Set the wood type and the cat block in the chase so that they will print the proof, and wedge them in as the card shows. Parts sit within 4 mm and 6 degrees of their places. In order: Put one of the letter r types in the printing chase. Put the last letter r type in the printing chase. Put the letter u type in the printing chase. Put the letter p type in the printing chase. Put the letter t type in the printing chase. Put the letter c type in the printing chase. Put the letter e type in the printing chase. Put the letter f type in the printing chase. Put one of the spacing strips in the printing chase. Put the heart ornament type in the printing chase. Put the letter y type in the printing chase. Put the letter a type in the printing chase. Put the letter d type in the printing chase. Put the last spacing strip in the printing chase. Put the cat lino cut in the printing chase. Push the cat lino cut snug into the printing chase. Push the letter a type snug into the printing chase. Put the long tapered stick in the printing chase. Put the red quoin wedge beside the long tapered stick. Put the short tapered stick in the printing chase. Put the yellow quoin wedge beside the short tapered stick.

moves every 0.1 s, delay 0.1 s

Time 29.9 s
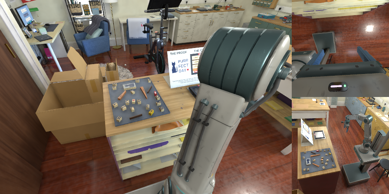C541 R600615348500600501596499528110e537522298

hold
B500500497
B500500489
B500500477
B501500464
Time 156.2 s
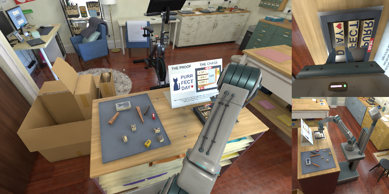C541 R620663395506600502472500596029e571557336

R499513499
R497511499
R497508500
R497506500
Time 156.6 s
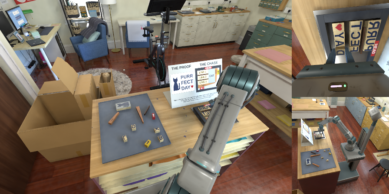C541 R619670395506600502472500596029e572560337

hold
R499502500500500500510
R500501500500500500504
R500500500
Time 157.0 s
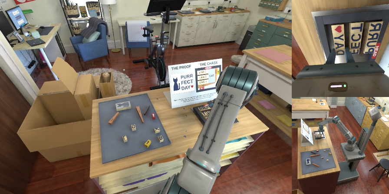C541 R618671395507600502472500596030e572561338

R500495500
R500489500
R500482500
R499478500500501500500
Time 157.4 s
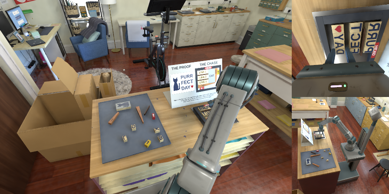C541 R618669395507600502472500596033e572560337

R493478502500505500500
R483480504500511501500
R469484507499520501500
R458487509499527501495
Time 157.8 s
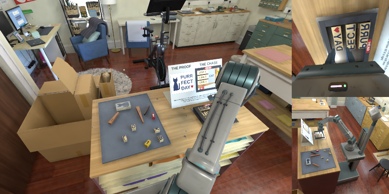C541 R615661396506600502479500598033e568555335

R448493512500533500500
R443497512500537500495
R441500512500538501500e457496512
R442500513500538501495
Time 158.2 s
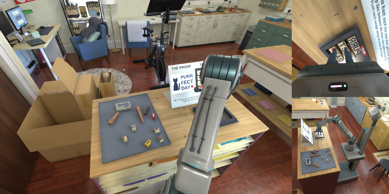C541 R596657400505600499523499597025e554551339

R442500513500538501500
R442499513500538501500
R442500513500538501500
R441500513500538500500
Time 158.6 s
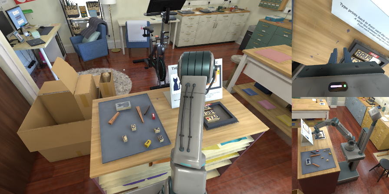C541 R572657406502600498570500571020e537550342

R441501513501538500500
R442500513501538500500
R442500513501539500500
R442500514501538500500
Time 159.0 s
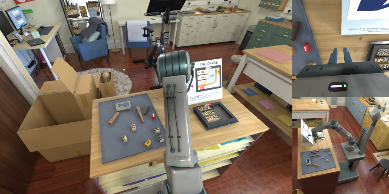C541 R548657411501600498597500525020e522551344

R442501513501536500500
R443502513501532500500
R446504512501524500500e464514501
R451506511500516500500
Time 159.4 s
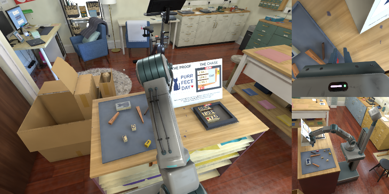C541 R524658417500600500597500474020e506555344

R464506508500508500500
R477506506
R489503503
hold
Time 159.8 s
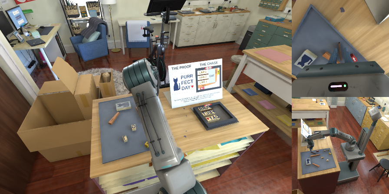C541 R508660421500600500592500460020e497560345

hold
hold
hold
hold
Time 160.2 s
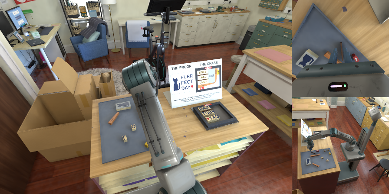C541 R507660421500600500592500460020e496560345

R503507503
R506515506
R506519506
R504517504
R502517501
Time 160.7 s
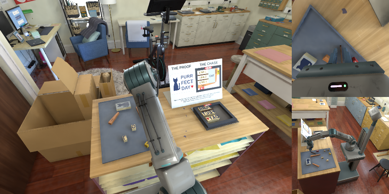C541 R509665423500600500592500460020e497564347

R501517501
R501513500
R500508500
R500504500
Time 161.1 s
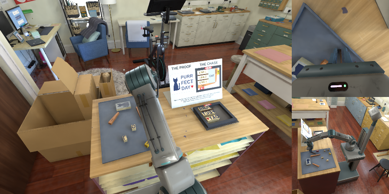C541 R509671423500600500592500460020e497567350

R500502500500500500480
hold
hold
hold
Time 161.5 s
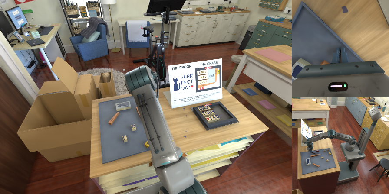C541 R509673423500600500592500460005e497568350

R500499500
R500495500
R500490500
R500482500
R502477499
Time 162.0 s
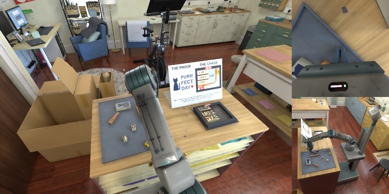C541 R509672423500600500592500460005e497567349

R509478496500502500500
R518482492500505500500
R533487485500509500500
R546489479500512500500
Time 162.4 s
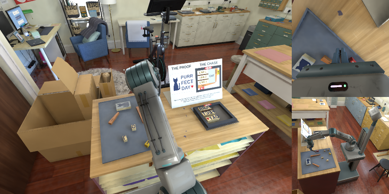C541 R513663421500600500591500458005e499561346

R557494475500515500500
R561497474499516500500e520487496
R564500476499517499500
R564500478500517499500
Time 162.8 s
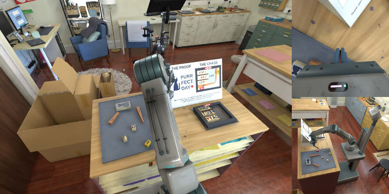C541 R534660412499600500580500441005e507554343

R565500481500517500500
R566500484500516500500
R567500488500516500500
R566500491500517499500
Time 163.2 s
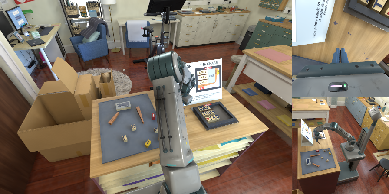C541 R561660404500600500564500423005e518552345

R567500494500517499500
R567500496500517500500e534519513
R568501499500515500500
R568502502500514500500
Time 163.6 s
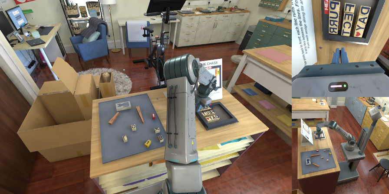C541 R588660400500600500544500410005e532558349

R564503504500511500500
R558504504501507500500
R543504503
R529504502
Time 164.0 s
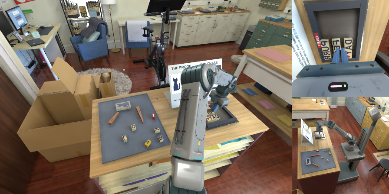C541 R615661401500600499529500404005e550568353

R514502502
hold
hold
R499500499
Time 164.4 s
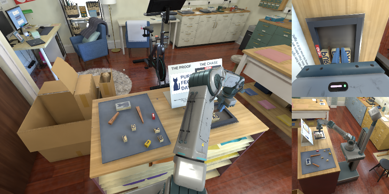C541 R623662402500600500529500404005e556573353

hold
hold
R501506500500501500500
R502512499
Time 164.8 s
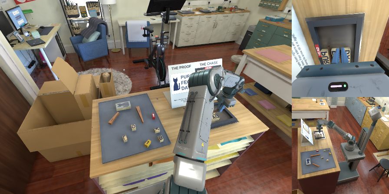C541 R623662402500600500528500404005e556572353

R502515499500501500500
R501513499
R500512500
R499512500
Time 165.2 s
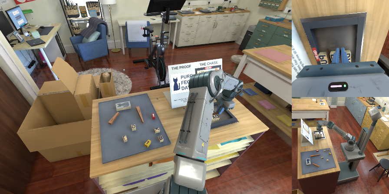C541 R623667402500600500527500404005e557575354

R499510500
R499508500
R499505500
R499504500
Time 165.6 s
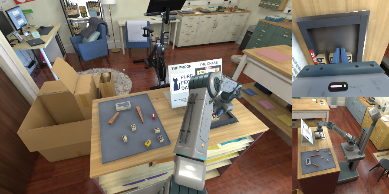C541 R623672402500600500527500404005e558577355

hold
R500501500500500500510
R500501500500500500509
hold
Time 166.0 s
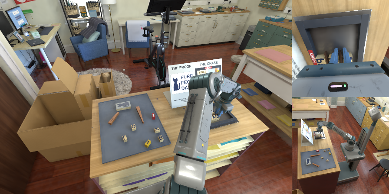C541 R623672402500600500527500404015e558577355

hold
R500498500
R500494500
R500489500
R500483500
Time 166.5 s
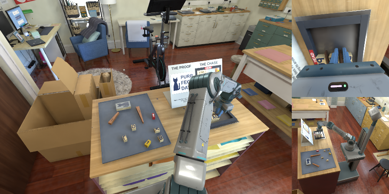C541 R623671402500600500527500404014e558577355

R498479500
R491477501e487487498
R480477501
R463480501
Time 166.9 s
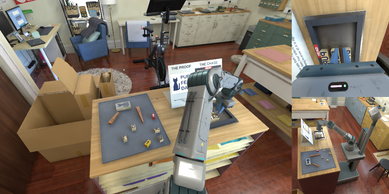C541 R620663402500600500527500404014e555573354

R449485502500500500518
R438491502
R433496503499500500533
R430499503
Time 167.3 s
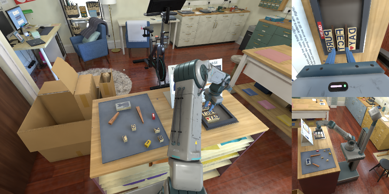C541 R599658403500600501527501404046e541563352

R430500504499500500518
R430500505e454489490
R430500505500500500500e455492490
R430500506
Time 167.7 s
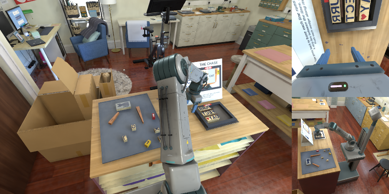C541 R570658405500600500527500404070e522556348

R431500507
R431500508
R431500509
R430500510500500500500
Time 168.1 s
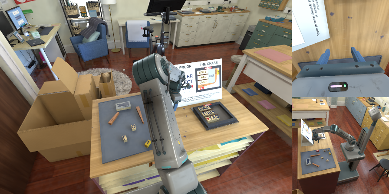C541 R541658408500600500527500404070e505554343

R431500511
R431500511e466511492
R432500512
R431500513
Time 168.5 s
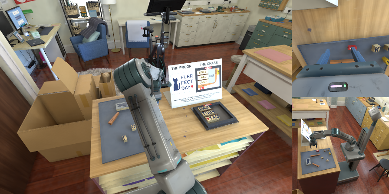C541 R513657413500600500527500404070e492556339

R432501514500500500500
R432502514
R432503514
R436504514
